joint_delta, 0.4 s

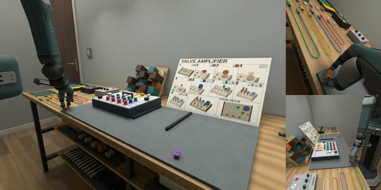R joints -17 51 119 -30 13, 543 172 25, 2 15 -99, 99 12 4, 12, tips 16 25 124, 16 59 126, 7 44 64. Torso joints 700. Base. Camera -104 -406 266, 94 23 -23, 24 -97 -1

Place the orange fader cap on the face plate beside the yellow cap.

R530418521561502488t501507499i501495498m500500500 B500500500
